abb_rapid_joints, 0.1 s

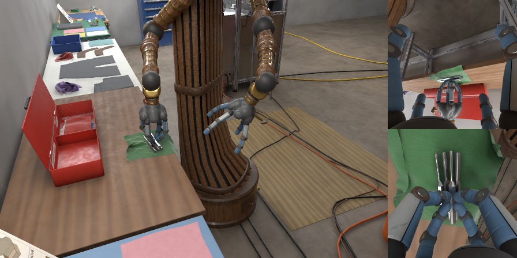R joints 6 -53 52 113 37 -76 -62, -61 -593 883, -3 -5 -100, 99 15 -4, 13, tips 0 -16 176, 16 1 177, 2 16 176, -16 -1 177. L joints -54 48 -36 34 62 -77 -139, 245 -495 943, -53 -20 -82, 79 -47 -40, 195, tips 0 109 179, 110 0 179, 0 -110 179, -110 0 179. Torso joints 601. Base. Camera 654 -1505 1599, -42 75 -51, 88 47 -3
T_ROB_R: MoveAbsJ [6.1,-52.6,52.5,112.5,37.1,-76.2,-62.4], vmax, fine, tool0;
T_ROB_R: g_MoveTo 12.9;
T_ROB_R: Set_thumb [0.0,-16.4,176.5];
T_ROB_R: Set_index [16.1,1.4,176.8];
T_ROB_R: Set_middle [1.9,16.1,176.4];
T_ROB_R: Set_ring [-16.0,-1.1,176.6];
T_ROB_L: MoveAbsJ [-54.2,48.1,-36.3,33.8,62.3,-76.9,-139.2], vmax, fine, tool0;
T_ROB_L: g_MoveTo 195.4;
T_ROB_L: Set_thumb [0.0,109.4,179.1];
T_ROB_L: Set_index [109.7,0.1,179.0];
T_ROB_L: Set_middle [0.0,-110.0,179.1];
T_ROB_L: Set_ring [-109.9,0.0,179.1];
Set_torso [600.9];
Set_base [0.0,0.0,0.0];

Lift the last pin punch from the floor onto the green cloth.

T_ROB_R: MoveAbsJ [6.1,-52.6,52.4,112.6,37.1,-76.2,-62.4], vmax, fine, tool0;
T_ROB_R: g_MoveTo 0.3;
T_ROB_R: Set_thumb [2.0,-13.5,175.0];
T_ROB_R: Set_index [5.2,-8.2,169.8];
T_ROB_R: Set_middle [-9.0,6.2,170.5];
T_ROB_R: Set_ring [-4.8,8.9,169.6];
T_ROB_L: Set_thumb [0.0,109.3,179.1];
T_ROB_L: Set_index [109.6,0.1,179.1];
T_ROB_L: Set_middle [0.0,-109.9,179.2];
T_ROB_L: Set_ring [-109.8,0.0,179.2];
Set_base [-0.1,-0.1,0.0];
